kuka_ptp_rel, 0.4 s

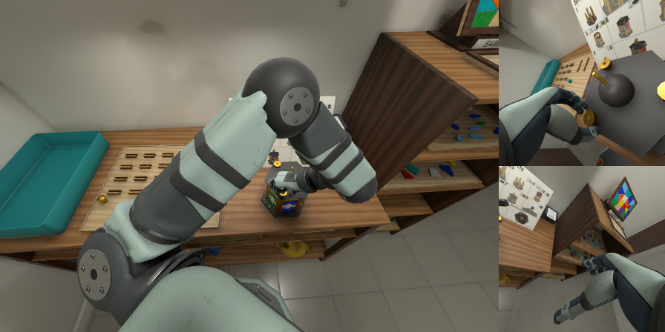R joints 169 53 58 123 79 -21 -25, 404 -253 422, 1 0 -100, 100 0 1, 81, tips 13 -10 103, 18 89 104, 3 90 105, -11 90 102. L joints 130 -15 42 100 70 -40 93, 417 109 171, -1 0 -100, 7 -100 -1, 34, tips 13 -16 104, 19 -63 105, 5 -62 105, -8 -33 55. Torso joints 738. Base. Head 33 53. Camera 116 39 684, 51 33 -80, 55 -84 0

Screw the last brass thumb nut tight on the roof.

R: PTP_REL {A1 0.03, A2 -0.01, A3 0.03, A4 0.04, A5 0.01, A6 -0.03, A7 0.05}
L: PTP_REL {A1 -0.34, A2 -0.13, A3 -0.03, A4 0.47, A5 -0.38, A6 0.90, A7 0.03}
L: GRIP(18.7)
L: SET_thumb({thumb_x 0.0, thumb_y -7.1, thumb_z 0.1})
L: SET_index({index_x 0.0, index_y 7.2, index_z 0.1})
L: SET_middle({middle_x 0.0, middle_y 6.7, middle_z 0.1})
